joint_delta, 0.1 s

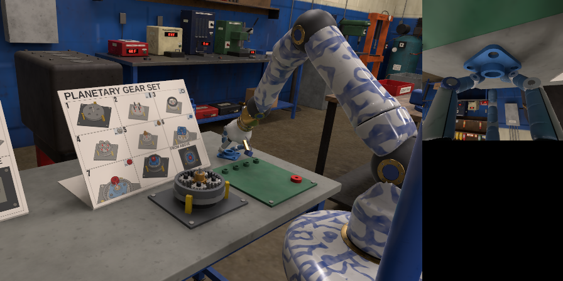R joints -10 43 -15 100 -65 -9 12, 706 -11 21, 66 -1 -75, 39 85 34, 32, tips 0 -24 146, 21 12 146, -21 12 147. Torso joints 505. Base. Camera -279 599 444, 83 -46 -33, -46 -89 7

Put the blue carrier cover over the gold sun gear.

R490496490510510498494499t500500500i501499500m500500500 B500500500
